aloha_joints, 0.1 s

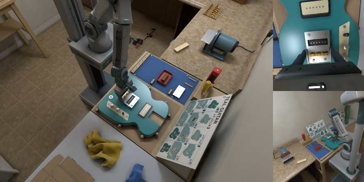R joints 1 34 -33 129 61 26 -85, 428 -191 75, 16 0 -99, -1 -100 0, 83. Torso joints 607. Base. Camera 748 -555 988, -28 41 -87, 82 58 1
[0.022, 0.592, -0.583, 2.251, 1.058, 0.448, -1.476, 0.76, 0.607, 0.000, 0.000, 0.000]

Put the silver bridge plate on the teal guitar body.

[-0.004, 0.589, -0.593, 2.246, 1.041, 0.454, -1.441, 0.67, 0.607, 0.000, 0.000, 0.000]
